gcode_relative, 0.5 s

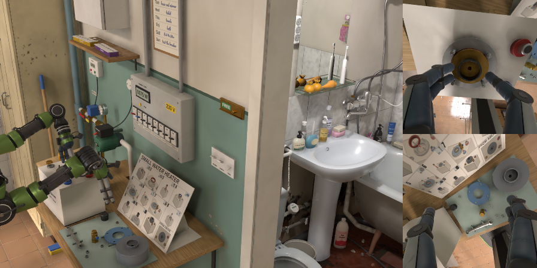R 525 -257 262, 33 -3 -94, -62 -76 -19, 126, tips 0 -76 146, 12 74 147, -12 74 147. L 551 94 248, 0 0 -100, -16 -99 0, 56, tips 0 37 145, 12 -36 146, -12 -36 147. Base. Camera -408 -1610 1207, 68 62 -40, 67 -74 1

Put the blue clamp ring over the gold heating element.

T1 G91 G1 X11.3 Y-2.4 Z-107.7 A-3.6 B12.4 C34.1 S126.1
T2 G91 G1 X-0.6 Y88.9 Z25.7 A-3.4 B-12.8 C20.7 S41.9
T2 M100 (thumb) 0.0 -3.8 0.0
T2 M100 (index) 0.0 3.6 0.1
T2 M100 (middle) 0.0 3.6 0.0
